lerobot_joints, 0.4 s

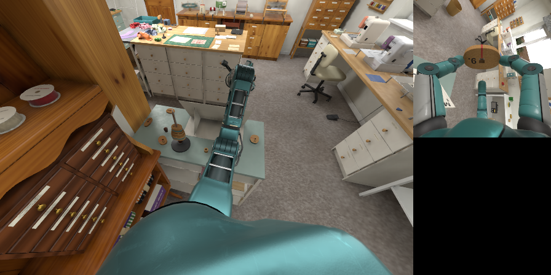R joints 41 56 82 17 -86 65, 611 -481 1186, 44 -83 -34, -67 -56 50, 68, tips 0 -46 152, 38 22 152, -31 18 151. Torso joints 653. Base. Head -24 52. Camera 98 -31 1541, 56 -25 -79, -41 -91 0
{"j1.pos": 40.6, "j2.pos": 56.3, "j3.pos": 81.9, "j4.pos": 16.6, "j5.pos": -85.8, "j6.pos": 65.0, "grip.pos": 46, "thumb_x.pos": 0.0, "thumb_y.pos": -45.7, "thumb_z.pos": 152.0, "index_x.pos": 38.5, "index_y.pos": 22.2, "index_z.pos": 152.3, "middle_x.pos": -31.3, "middle_y.pos": 18.1, "middle_z.pos": 151.2, "t1.pos": 653.1, "forward.pos": 0.0, "left.pos": 0.0, "turn_left.pos": 0.0, "pan.pos": -24.1, "tilt.pos": 52.1}

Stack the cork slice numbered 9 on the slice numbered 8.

{"j1.pos": 34.0, "j2.pos": 58.0, "j3.pos": 84.2, "j4.pos": 24.3, "j5.pos": -87.9, "j6.pos": 92.2, "grip.pos": 36, "thumb_x.pos": 0.0, "thumb_y.pos": -39.3, "thumb_z.pos": 151.1, "index_x.pos": 32.0, "index_y.pos": 18.7, "index_z.pos": 151.6, "middle_x.pos": -31.9, "middle_y.pos": 18.3, "middle_z.pos": 150.7, "t1.pos": 653.1, "forward.pos": 0.0, "left.pos": 0.0, "turn_left.pos": 0.0, "pan.pos": -24.1, "tilt.pos": 52.1}
